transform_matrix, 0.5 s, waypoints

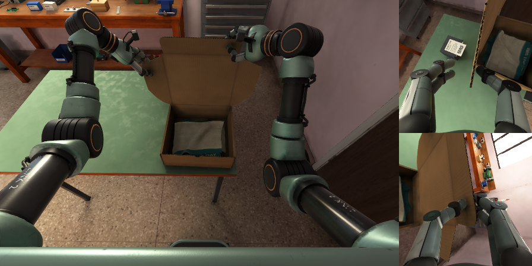R 692 -97 430, 74 53 -41, 55 -13 82, 0, tips 0 -6 143, 12 11 148, -12 6 145. L 733 203 317, 36 -49 -79, -91 -37 -19, 39, tips 0 29 145, 12 -27 147, -12 -28 147. Base. Head 0 54. Camera 125 1 733, 58 0 -81, 0 -100 0
right matrix: -0.386 0.553 0.738 0.692 0.836 -0.127 0.533 -0.097 0.389 0.823 -0.413 0.430; gripper: 0.000; thumb: 0.000 -0.006 0.143; index: 0.012 0.011 0.148; middle: -0.012 0.006 0.145
left matrix: 0.202 -0.911 0.360 0.733 -0.789 -0.370 -0.491 0.203 0.580 -0.185 -0.793 0.317; gripper: 0.039; thumb: 0.000 0.029 0.145; index: 0.012 -0.027 0.147; middle: -0.012 -0.028 0.147
base: 0.000 0.000 0.000
head: 0.001 0.949

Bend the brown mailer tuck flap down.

right matrix: -0.470 0.434 0.768 0.686 0.845 -0.030 0.534 -0.098 0.255 0.900 -0.353 0.406; thumb: 0.000 0.017 0.129; index: 0.012 -0.021 0.129; middle: -0.012 -0.014 0.134
left matrix: 0.203 -0.911 0.359 0.734 -0.789 -0.370 -0.490 0.203 0.579 -0.184 -0.794 0.316; middle: -0.012 -0.027 0.147
